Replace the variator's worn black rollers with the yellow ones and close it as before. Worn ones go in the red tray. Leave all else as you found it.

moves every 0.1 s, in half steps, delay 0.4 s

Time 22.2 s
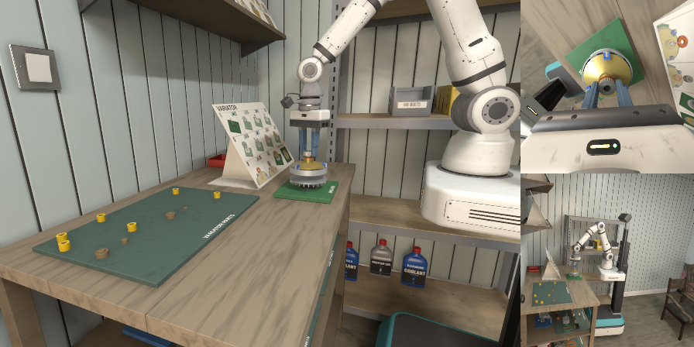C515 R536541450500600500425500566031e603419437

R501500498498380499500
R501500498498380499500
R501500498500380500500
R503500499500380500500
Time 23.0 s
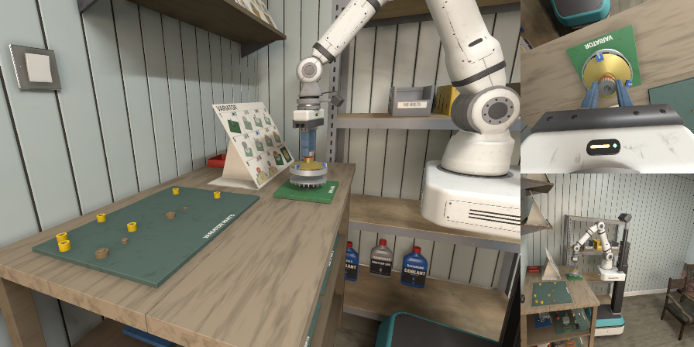C515 R536541449500600500452500412031e603419437

R502500501498380499500
R502500501498380499500
R502500501498380499500
R502500501498380499500
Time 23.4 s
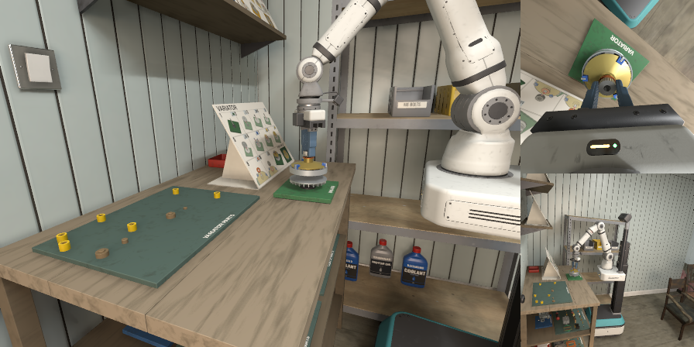C515 R536541449500600500539500408031e603419437

R502500501500380500500
R502500501500380500500
R502500501500380500500
R500500500500380500500
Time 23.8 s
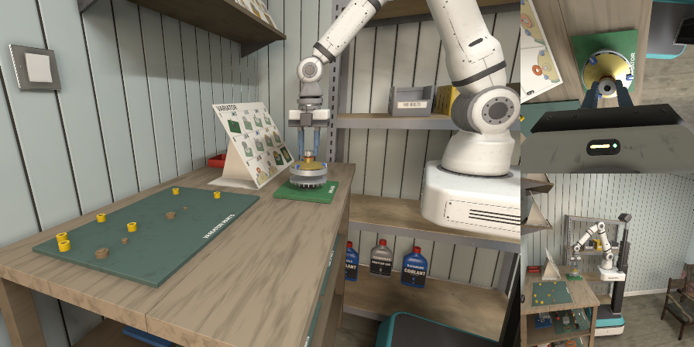C515 R536541449500600500596500473031e603419437

R500500500500388500500
R500500500500430500500
R500500500500474500500
hold
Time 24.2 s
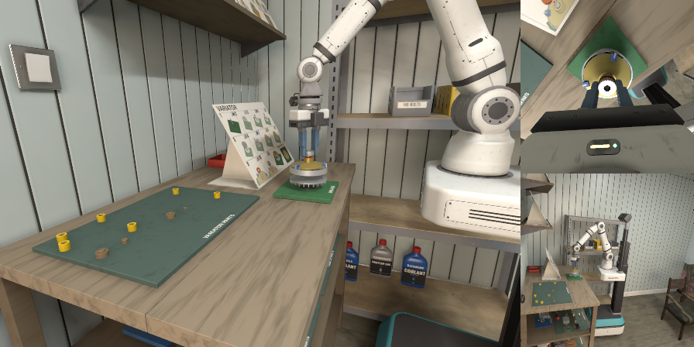C515 R536541449500600500587500549031e603419437

hold
R500500500500500500510
R500500500500500500508
hold
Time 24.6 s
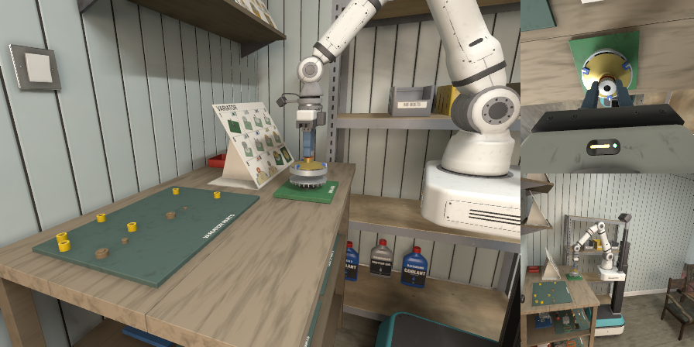C515 R536541449500600500539500592031e603419437

hold
R500500500500510500500
R500500500500550500500
R500500500500594500500
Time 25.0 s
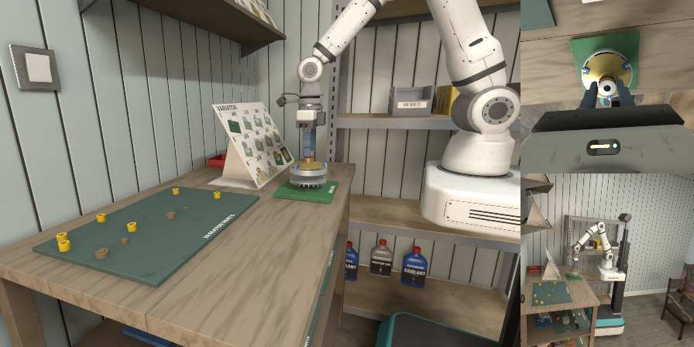C515 R536541449500600500539500592039e603419437

R500498500500616500500
R500498500501620498500
R500500500501620498500
R500500500500620500500
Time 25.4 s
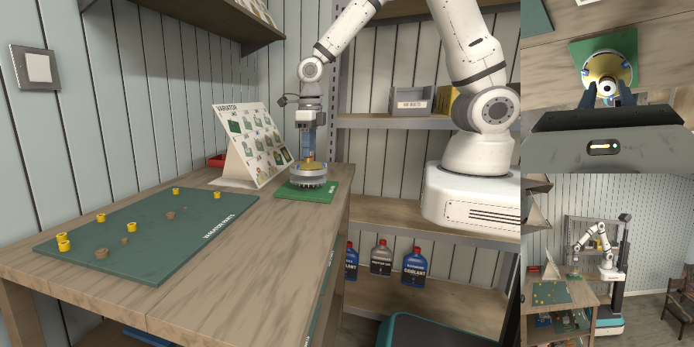C515 R536541449500600500553500585039e603419437

R500500500502620501500
R502500501502620501500
R500500500500620500500
R500498500500620500500
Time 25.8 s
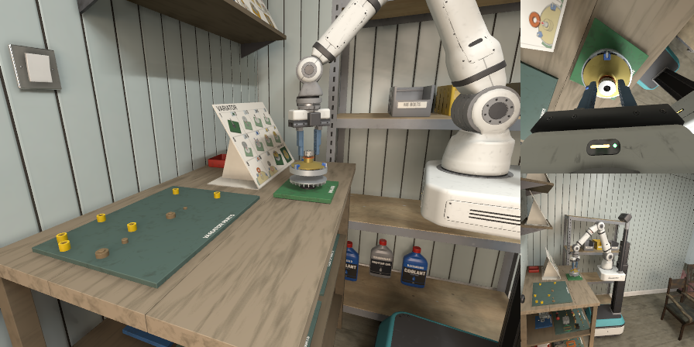C515 R536541449501600500599499513039e602420437

R500500500501618498500
R501500498501618498500
R500500500500620500500
R500500500500620500500
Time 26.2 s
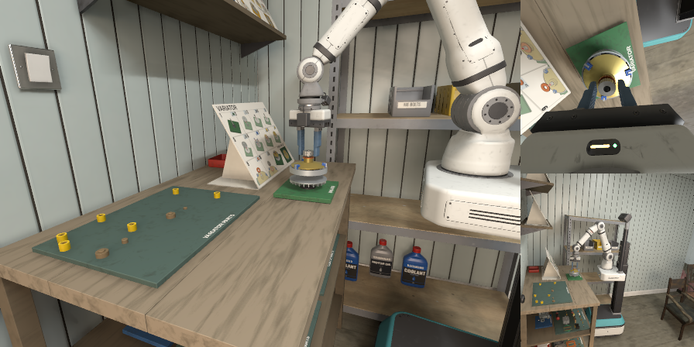C515 R536541449500600500572500430039e603419437

R500500500500620500500
R500500500500620500500
R500498500501620498500
R500498500501620498500
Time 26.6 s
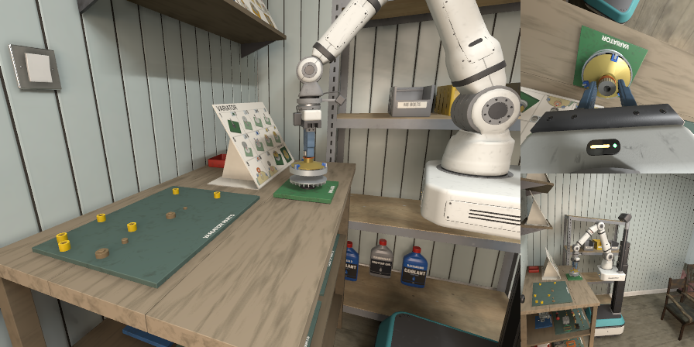C515 R536541449500600500491500400039e603419437

R500500500502620501500
R502500501502620501500
R500500500500620500500
R500500500500620500500
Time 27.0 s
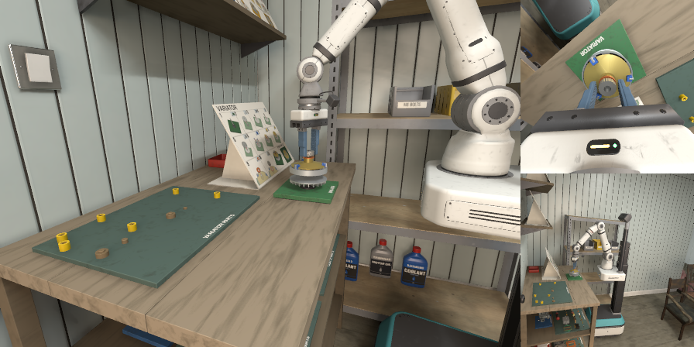C515 R536541449500600500416500445039e603419437

R500500500500620500500
R500498500500620500500
R500500500501620498500
R500500500503610499483
